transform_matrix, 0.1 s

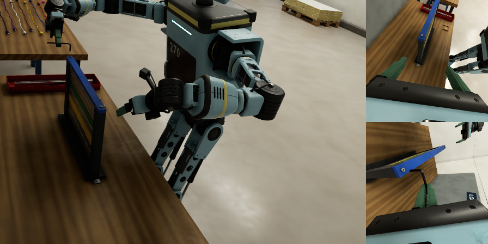R 550 -220 368, 8 87 -49, 4 48 87, 4. L 444 377 380, 10 -74 -66, -99 -12 -1, 100. Base. Camera 889 1297 946, -49 -72 -49, -87 46 20
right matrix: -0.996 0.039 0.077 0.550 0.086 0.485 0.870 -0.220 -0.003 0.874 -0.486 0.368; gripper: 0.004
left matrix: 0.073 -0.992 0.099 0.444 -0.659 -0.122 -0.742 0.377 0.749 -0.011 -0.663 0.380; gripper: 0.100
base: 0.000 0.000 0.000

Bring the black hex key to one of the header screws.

right matrix: -0.996 0.038 0.077 0.550 0.086 0.487 0.869 -0.220 -0.004 0.873 -0.488 0.361; gripper: 0.000
left matrix: 0.073 -0.992 0.098 0.444 -0.659 -0.122 -0.742 0.377 0.748 -0.011 -0.663 0.380
